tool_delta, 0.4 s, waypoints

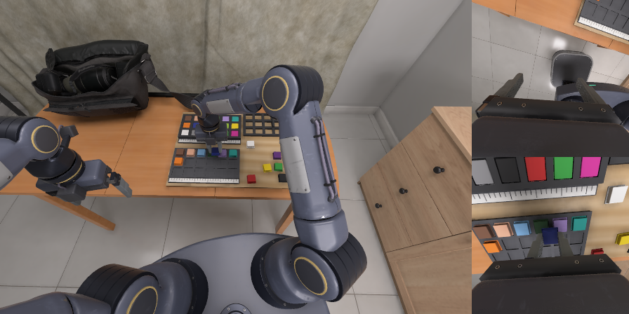R -81 648 466, 5 100 -5, 100 -5 0, 29. L -327 464 193, 0 100 0, 99 0 17, 110. Base. Camera 716, 0 83 55, 100 0 0

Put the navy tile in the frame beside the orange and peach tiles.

R471406504498498502471 L500500500 B500500500
